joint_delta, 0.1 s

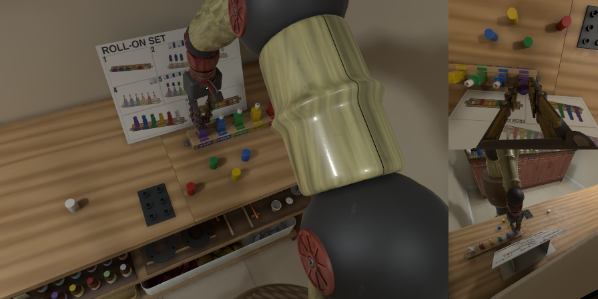R joints -36 30 30 74 1 45 -15, 562 392 101, 0 1 -100, -77 64 1, 23. Torso joints 302. Base. Camera 11 172 796, 55 14 -82, 33 -94 6

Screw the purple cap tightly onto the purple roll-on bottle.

R500503498498499505785490 B500500500
